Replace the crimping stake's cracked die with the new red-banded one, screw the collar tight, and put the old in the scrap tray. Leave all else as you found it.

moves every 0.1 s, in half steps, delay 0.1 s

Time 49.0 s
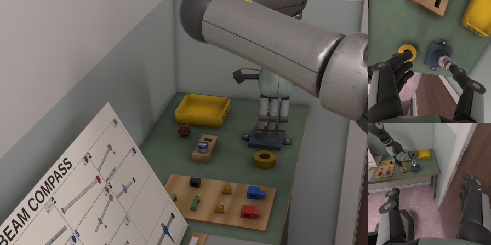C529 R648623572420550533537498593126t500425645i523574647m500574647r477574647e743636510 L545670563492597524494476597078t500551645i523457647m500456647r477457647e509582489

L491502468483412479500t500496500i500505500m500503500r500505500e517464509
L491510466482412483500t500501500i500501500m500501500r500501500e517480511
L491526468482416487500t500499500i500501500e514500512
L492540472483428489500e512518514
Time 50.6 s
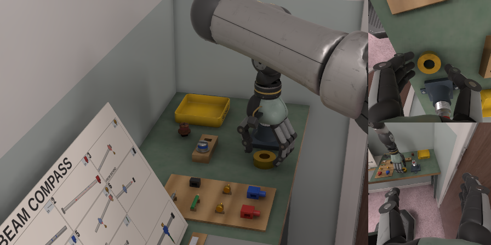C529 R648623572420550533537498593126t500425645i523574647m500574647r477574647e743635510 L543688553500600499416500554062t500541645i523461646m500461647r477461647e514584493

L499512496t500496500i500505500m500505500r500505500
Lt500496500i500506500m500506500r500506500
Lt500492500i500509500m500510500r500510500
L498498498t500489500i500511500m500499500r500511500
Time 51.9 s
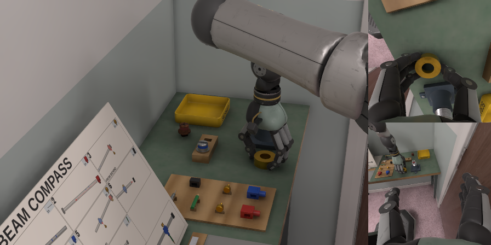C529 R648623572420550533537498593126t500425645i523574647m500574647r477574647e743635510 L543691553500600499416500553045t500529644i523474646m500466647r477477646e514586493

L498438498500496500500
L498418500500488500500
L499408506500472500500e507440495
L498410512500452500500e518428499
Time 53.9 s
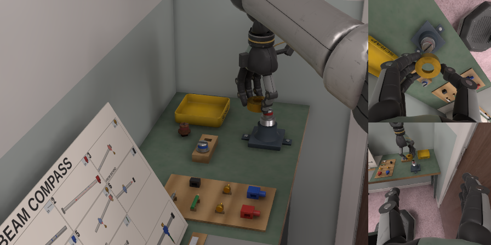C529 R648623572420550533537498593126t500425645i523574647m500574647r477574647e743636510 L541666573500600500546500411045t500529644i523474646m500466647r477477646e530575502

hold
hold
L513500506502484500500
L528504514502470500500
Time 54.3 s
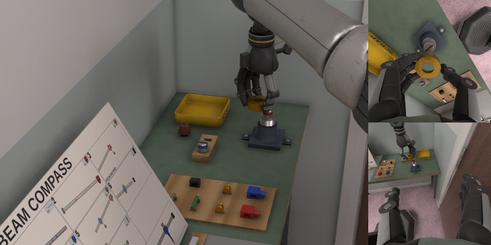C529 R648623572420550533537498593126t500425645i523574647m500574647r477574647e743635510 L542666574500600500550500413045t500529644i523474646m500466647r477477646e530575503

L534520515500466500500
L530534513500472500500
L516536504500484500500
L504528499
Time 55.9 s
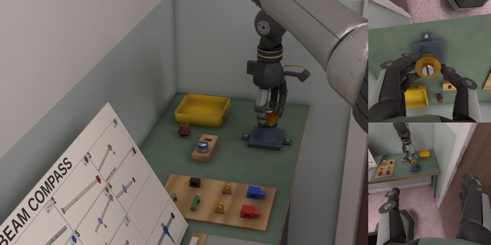C529 R648623572420550533537498593126t500425645i523574647m500574647r477574647e743635510 L548677578501600501445501416045t500529644i523474646m500466647r477477646e539576507

L492500497498618502500t500500501i500501500m500501500r500501500e524482504
L494500497498616502500t500499500r500501500e517496505
L494500497498616500500i500501500m500502500r500500501e509510505
L496502497498614500500t500495499i500503500m500504499r500502500e505514505
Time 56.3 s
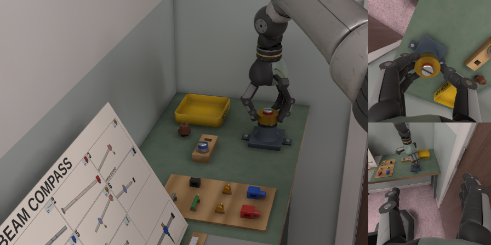C529 R648623572420550533537498593126t500425645i523574647m500574647r477574647e743635510 L547676579500600500401500489049t500530645i523472646m500463647r477475646e542572507

L496502497500614500500t500492498i500505499m500507499r500505499e507512505
L498500498500614500500t500493499e507512505
L498500498500614502500t500495499i500504499m500506499r500504499e507514505
L499500496500616502500t500496499i500502499e509510505
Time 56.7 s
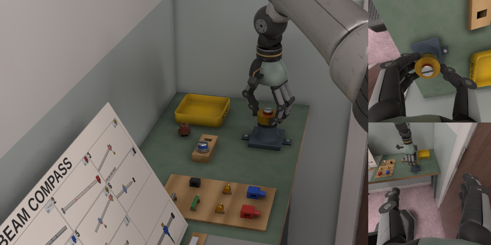C529 R648623572420550533537498593126t500425645i523574647m500574647r477574647e743635510 L548677580501600500426501568047t500529644i523473646m500464647r477474646e543573507

L499500496500614500500i500502500m500505500r500503500e504508503
L499500496500614500500t500497499i500501500m500504500e504508503
L499500496500616500500m500503500e504508503
L499500494500614500500r500503499e504506503
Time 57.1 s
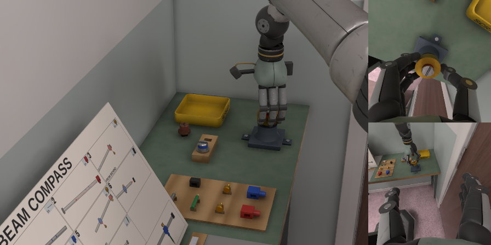C529 R648623572420550533537498593126t500425645i523574647m500574647r477574647e743635510 L549677580500600500502500600048t500530645i523473646m500464647r477475646e543574508

L497500493500614500500t500495499r500502499e504504503
L497500493500614502500e506504503
L497500493500610502500t500497500m500501500r500501500e504506503
L497500493500596500500t500499500m500501500r500500501e496514501
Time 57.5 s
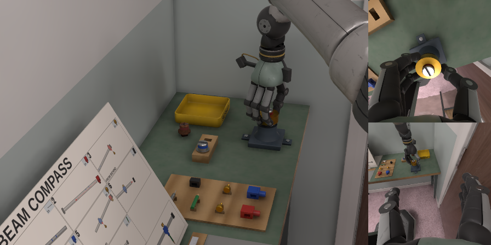C529 R648623572420550533537498593126t500425645i523574647m500574647r477574647e743635510 L549677579500600500577500564048t500530645i523473646m500465647r477476646e543574507

L497500493500572500500t500501500i500499500m500499500r500499500e496514501
L497502495500538500500
L499500496i500498500m500498500r500498500
Lt500501500i500498500m500497500
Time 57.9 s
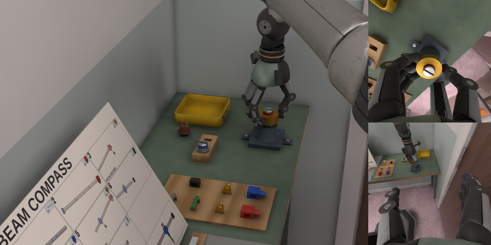C529 R648623572420550533537498593126t500425645i523574647m500574647r477574647e743635510 L549677579500600500596500526051t500533645i523473646m500464647r477475646e541575507

L499498496500500500500t500503500i500495500m500495500r500495500
Lt500506500i500492500m500495500r500491500
Lt500506500m500497500r500491500
Lt500504500m500499500r500493500
L500498498500484500500t500501500m500501500e503518505
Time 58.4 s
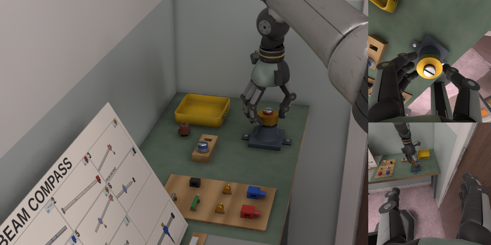C529 R648623572420550533537498593126t500425645i523574647m500574647r477574647e743635510 L549677578500600500596500526060t500537645i523466646m500460647r477467646e541575507

L500496500500448500500m500502500
L496498499502414500500m500503500
L496498499502396500500m500503500
L498498498500386500500
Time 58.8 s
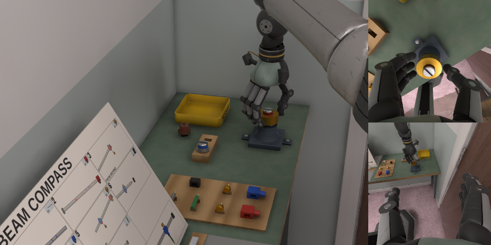C529 R648623572420550533537498593126t500425645i523574647m500574647r477574647e743635510 L548677579500600500582500558060t500538645i523464646m500461647r477464646e540578508

L498498498500384500500m500502500
L498498498502384500500
L496498497502382500500
L499498496500386500500
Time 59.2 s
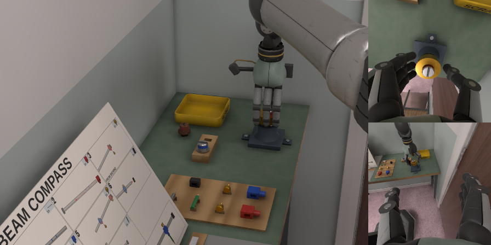C529 R648623572420550533537498593126t500425645i523574647m500574647r477574647e743635510 L548677579500600500509500600058t500538645i523464646m500463647r477464646e539584508

L499498496500384500500e512512504
L499498496502386500500
L499498496502384500500e502504500
L499500494500386500500
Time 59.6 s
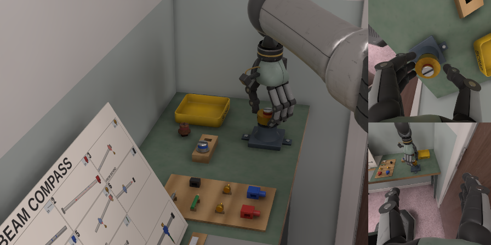C529 R648623572420550533537498593126t500425645i523574647m500574647r477574647e743635510 L547677579500600500430500572059t500538645i523464646m500462647r477464646e539587508

L499498496500384500500e507502505
L499498494500384500500
L499496494502388500500e498504500
L499498494502388500500e498496502
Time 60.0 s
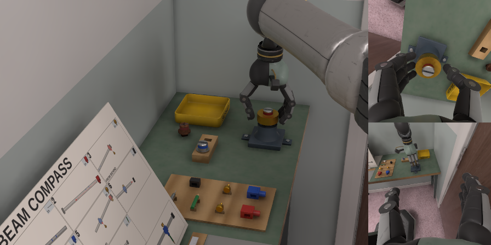C529 R648623572420550533537498593126t500425645i523574647m500574647r477574647e743636510 L547677579500600500400500494058t500538645i523464646m500463647r477464646e539588508

L499500494500386500500e506494503
Re502498500 L501498494500384498500
L501498494502386500500e500504500
L501498496502386500500e502498502
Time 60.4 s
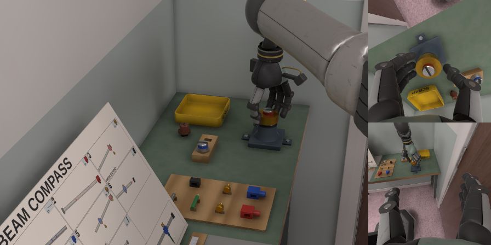C529 R648623572420550533537498593126t500425645i523574647m500574647r477574647e743636511 L548677578500600500439500421058t500538645i523464646m500463647r477464646e538588507

L501502494500386500500e507498505
L503498496500384500500e509498505
L503496496502388500500t500497500i500503500r500503500e504498501
L503498496502396500500t500495500i500505500r500505500
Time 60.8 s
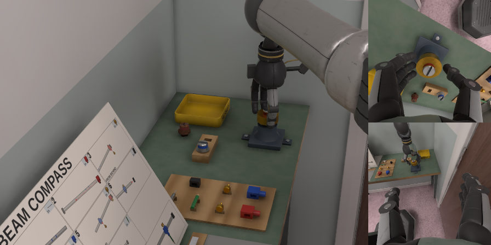C529 R648623572420550533537498593126t500425645i523574647m500574647r477574647e743635510 L548677578500600500519500402057t500538645i523464646m500463647r477464646e538587507

L498498498502420498500
L499500496500458498500t500495500i500505500r500505500
Lt500499500r500504500
Lt500491498i500503499m500505499r500504499
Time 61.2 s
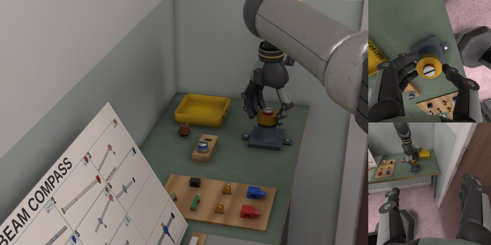C529 R648623572420550533537498593126t500425645i523574647m500574647r477574647e743635510 L548677578500600500569500427054t500535645i523469646m500463647r477468646e537588507

L500498498500516500500t500481495i500507498m500510498r500508498
L498498498500548500500t500472491i500511497m500515497r500511497
L496498497500578500500t500475492i500510498e508480503
L496498497500604500500t500475492i500511498m500517497r500509498
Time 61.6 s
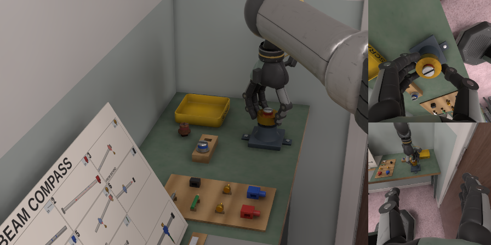C529 R648623572420550533537498593126t500425645i523574647m500574647r477574647e743635510 L548677578500600500557499418050t500532644i523472645m500464646r477474645e538588507

L496498497500616500500t500477493i500510498m500516497
L494498497500622500500t500479494i500509499m500515498r500507499
L494498497500620500500m500514498
L494498497500620500500t500481495i500508499r500506499e516472502
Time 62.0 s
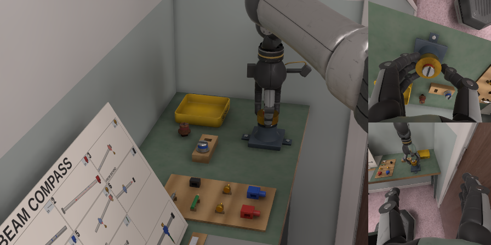C529 R648623572420550533537498593126t500425645i523574647m500574647r477574647e743635510 L548677578500600500479500402049t500531644i523472646m500464646r477474645e538583507

L496498497498620500500t500482495m500514498
L496498497498622500500t500483496m500513498
L496498497500620500500t500484496i500508498r500505499
L497498495500618500500
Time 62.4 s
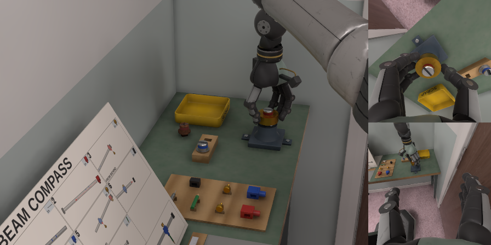C529 R648623572420550533537498593126t500425645i523574647m500574647r477574647e743635510 L548677578501600500411501455049t500531644i523472646m500464647r477474646e540577507

L497498495500616502500t500485496m500513498
L497498495500614502500i500507499e516494504
L497498495498614502500t500486497m500512498e510504503
L497498495498616500500e507512505
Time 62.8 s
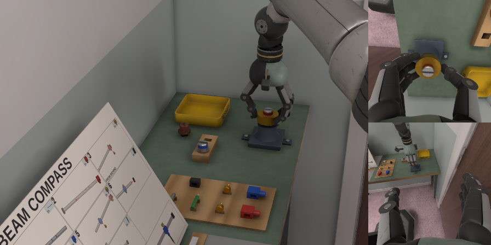C529 R648623572420550533537498593126t500425645i523574647m500574647r477574647e743635510 L548677579500600500408500539050t500531644i523472646m500464647r477473646e542572507

L499498496500616500500i500505499e504508503
L499498496500612500500t500487497i500504499r500505499e504508503
L499498496500614500500t500488497m500511499r500504499e506506503
L499498494500614500500i500502499m500510499e504506503
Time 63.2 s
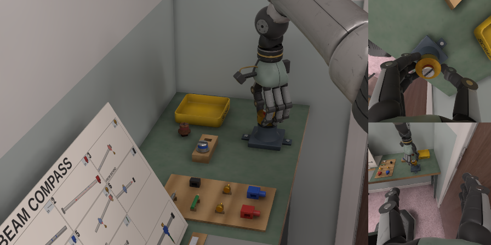C529 R648623572420550533537498593126t500425645i523574647m500574647r477574647e743635510 L548677579500600500469500595049t500531645i523474646m500465646r477473646e543573507

L499498494500616500500t500489497m500509499e506504503
L497498493500614500500e504504503
L497498493500614500500t500490498i500501500m500507499r500503500e504506503
L497498493500600500500t500496499m500503500r500501500e500510502
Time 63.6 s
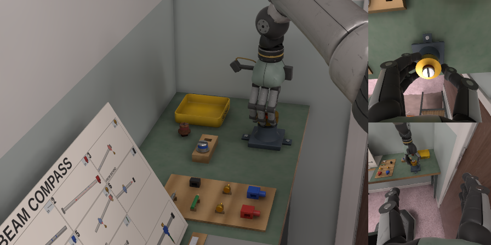C529 R648623572420550533537498593126t500425645i523574647m500574647r477574647e743635510 L549677579500600500552500585049t500532645i523475645m500466647r477474646e543573507

L497498493500586500500t500499500i500499500m500499500r500499500e498512502
L497500493500554500500t500500499
Lt500499500i500498500m500498500r500498500
Lt500500499i500498500m500498500r500498500
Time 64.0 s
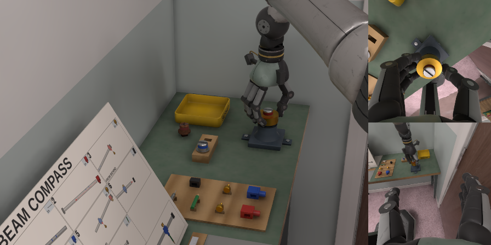C529 R648623572420550533537498593126t500425645i523574647m500574647r477574647e743635510 L548677579500600500592500539051t500534645i523474645m500465647r477473646e542574507

L499498496500500500500t500501500i500497500m500497500r500497500
Lt500504500i500493500m500495500r500493500
Li500492501m500497500r500492501
L501498496500496500500t500504501i500493501m500499500e503516505
